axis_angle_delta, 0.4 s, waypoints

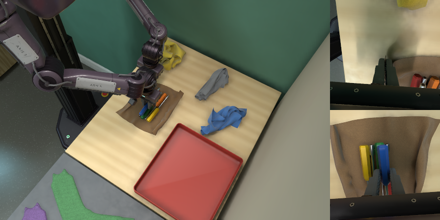R 411 5 841, -1 0 -100, -100 -3 1, 18. L 334 135 827, -10 0 -100, 100 0 -10, 2. Base. Camera 799 -510 1957, -24 42 -88, 85 53 2

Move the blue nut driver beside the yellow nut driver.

right position: 2.1 0.2 0.0; rotation: 0.18 -0.22 0.96 1.1; gripper: 0.9
left position: 0.0 0.0 0.0; gripper: 0.3
base: 0.0 0.0 0.0
